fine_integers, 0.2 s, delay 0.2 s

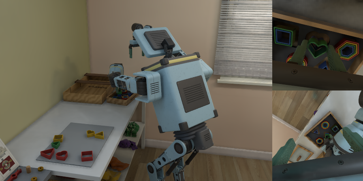R 432 20 411, 0 0 -100, 0 100 0, 110. L 640 57 68, 0 0 -100, 50 -87 -1, 45. Base. Camera -1098 1235 841, 74 -58 -35, -62 -79 1
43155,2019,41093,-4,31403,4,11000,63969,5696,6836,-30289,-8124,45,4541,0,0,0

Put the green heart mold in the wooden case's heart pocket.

43144,2018,41102,-5,31402,6,11000,63970,5697,5446,-30293,-8130,43,4002,1,-1,0
